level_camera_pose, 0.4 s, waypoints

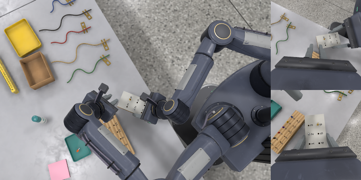R 10 927 160, -53 82 22, 38 0 92, 69. L -95 849 173, 33 85 42, 79 0 -62, 20. Camera 999, -1 97 24, 100 1 0
R502732290447582522538500592069 L476712293533585542579500438020

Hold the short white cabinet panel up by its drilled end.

R499730297442582497495500600056 L479714297
